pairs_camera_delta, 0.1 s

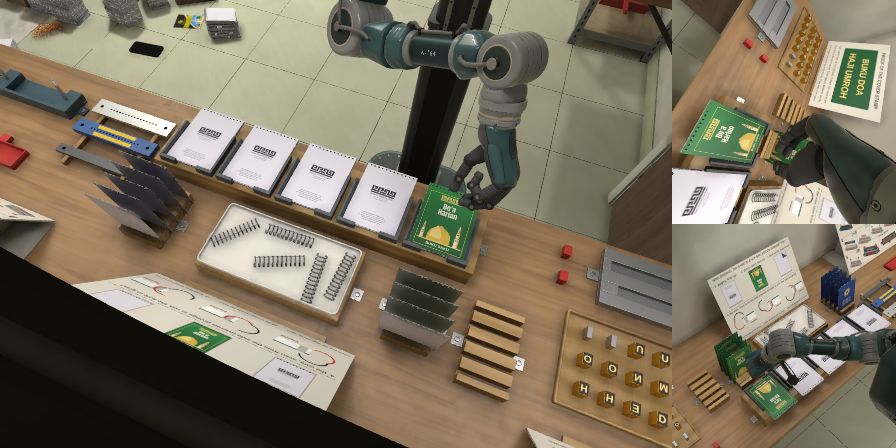R 211 -54 738, -53 49 69, 66 75 -3, 11, tips 15 34 124, 23 59 125, 7 60 125, -10 40 66, -22 40 59. Base. Camera 817, 1 -49 -87

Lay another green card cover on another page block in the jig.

position x=-10 y=+21 z=-18 rotation rx=-3.8 ry=+15.0 rz=+11.6 grip=+1 thumb thumb_x=+0 thumb_y=+1 thumb_z=+1 middle middle_x=+0 middle_y=+0 middle_z=+0 little little_x=+0 little_y=+0 little_z=+0 | base forward=+0 left=+0 turn_left=+0.0
